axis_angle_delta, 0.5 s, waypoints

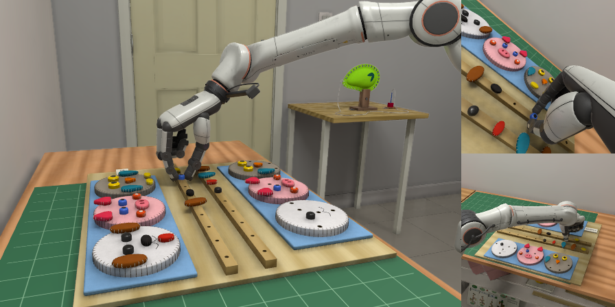R 751 -359 39, 9 1 -100, 99 8 9, 2, tips 22 49 176, 23 82 177, 9 61 102, -14 57 91, -30 56 81. Base. Camera 909 497 321, -30 -92 -26, -95 31 1

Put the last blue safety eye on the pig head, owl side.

position: -0.9 0.6 3.4; rotation: 0.03 -0.02 1.00 2.2; gripper: 0.0; thumb: 0.1 0.8 -0.1; index: 0.1 -0.7 -0.1; middle: 0.0 0.0 -0.7; ring: 0.0 0.0 -0.6; little: 0.0 0.2 -0.5
